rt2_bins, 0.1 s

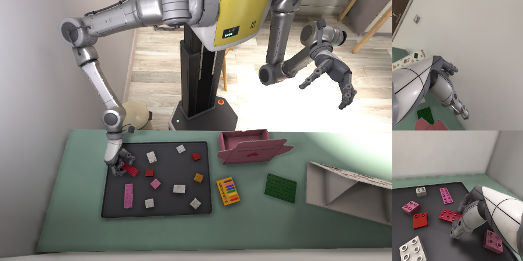R 313 -609 21, 44 24 -87, 49 -87 1, 13, tips 16 29 122, 18 70 124, 7 47 77, -11 44 69. L 525 15 440, 47 -86 -20, -88 -46 -10, 104, tips 9 10 133, 25 -112 135, 6 -113 135, -11 -113 131. Base. Camera 677 -520 943, -38 25 -89, 47 88 5

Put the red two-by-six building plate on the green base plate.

0 133 135 135 128 127 135 255 128 129 128 128 128 128 128 128 127 128 128 127 128 128 128 128 128 128 0 128 128 128 128 128 128 128 128 128 128 128 128 128 128 128
